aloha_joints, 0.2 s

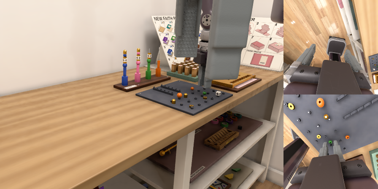R joints 51 45 43 106 0 -15 -70, 211 -375 42, 0 0 -100, 32 -95 0, 20. L joints 1 17 43 78 0 42 -1, 470 198 254, 0 0 -100, 0 -100 0, 94. Torso joints 840. Base. Camera 576 457 303, -15 -93 -33, -99 15 3
[0.023, 0.299, 0.751, 1.357, 0.000, 0.736, -0.024, 1.00, 0.892, 0.794, 0.746, 1.859, -0.004, -0.261, -1.219, 0.21, 0.840, 0.000, 0.000, 0.000]

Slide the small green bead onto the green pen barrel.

[0.024, 0.299, 0.751, 1.357, 0.000, 0.735, -0.024, 1.00, 0.890, 0.795, 0.750, 1.861, -0.003, -0.266, -1.225, 0.21, 0.840, 0.000, 0.000, 0.000]
